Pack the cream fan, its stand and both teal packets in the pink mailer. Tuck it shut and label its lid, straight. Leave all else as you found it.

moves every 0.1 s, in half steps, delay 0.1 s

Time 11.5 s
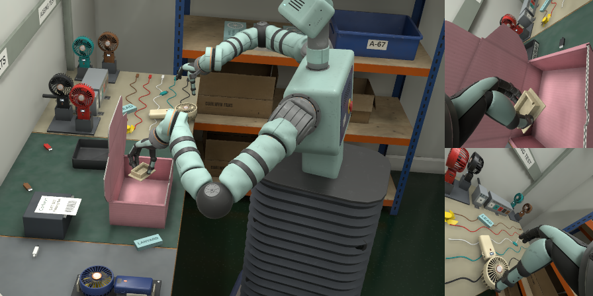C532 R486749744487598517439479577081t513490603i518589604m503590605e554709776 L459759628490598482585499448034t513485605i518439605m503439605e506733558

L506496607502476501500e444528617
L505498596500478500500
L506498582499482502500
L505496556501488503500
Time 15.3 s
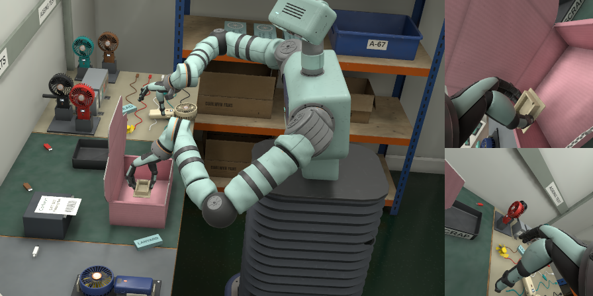C532 R459749701483598512419479555081t513490603i518589604m503590605e514709752 L460770611500598479600500497034t513485605i518439605m503439605e517742554

L502570501
L502564501
L502548501
L502532501t501491498i499506499m500504499
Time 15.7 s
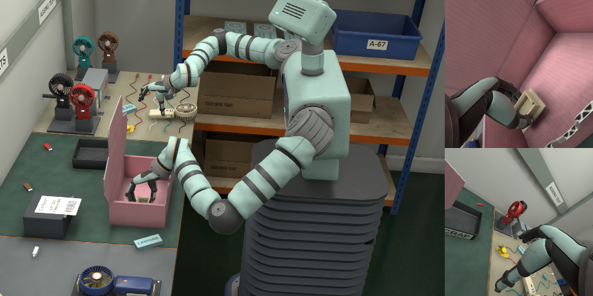C532 R459749701483598512419479555081t513490603i518589604m503590605e514709752 L460786611500598479600500497034t513485605i518439605m503439605e521747555

L503514499t500497500i500502500m500501500
L503502499t500501500i500499500m500499500
Lt500501500i500499500m500498500
Lt500501500i500498500m500498500
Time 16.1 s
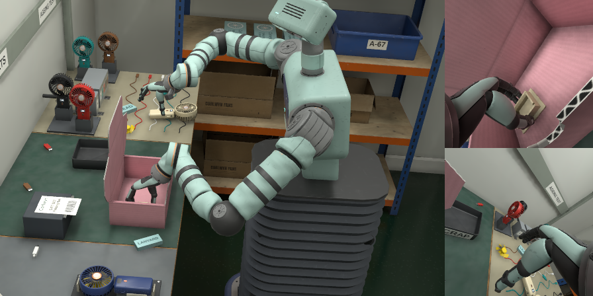C532 R459749701483598512419479555081t513490603i518589604m503590605e514709752 L460787611499598479600500497037t513487605i518437605m503437605e522748555

Lt500502500i500497500m500497500
Lt500505500i500494500m500494500
Lt500506500i500493500m500493500
Lt500504500m500494500
Li500497500
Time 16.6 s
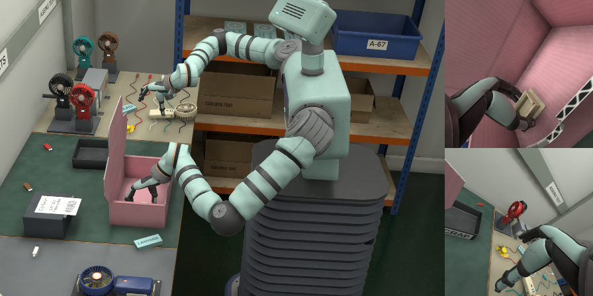C532 R459749701483598512419479555081t513490603i518589604m503590605e514709752 L460787611499598479600500497048t513492605i518431605m503431605e522748555

hold
hold
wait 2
R509486484500484500500 L502458501e488484498
R515478471501468498500 L502418501e480474498
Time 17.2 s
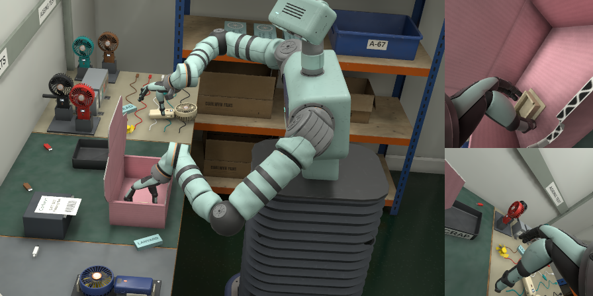C532 R459748700482598511417479551081t513490603i518589604m503590605e515708753 L460784611499598479600500497051t513493605i518429605m503429605e521746554

R521474467499462497500 L503404499e477472501
R521474467499462497500 L503408499i500499500e476474503
R517474466499462497500 L505422491e483474495
R517474466499464497500 L507438479500504500500
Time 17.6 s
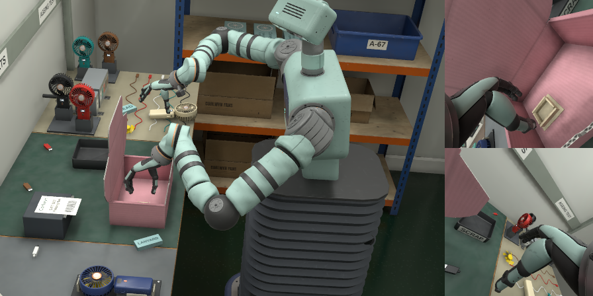C532 R463744693482598506406481529081t513490603i518589604m503590605e517707755 L460766611499598479600500497051t513493605i518429605m503429605e516741554

R517474466501464496500 L510458461503516499500
R518474464501462496500 L514476448506528495500
R520474464499462497500 L518492436506532495500
R519474466499462497500 L519502433506534495500
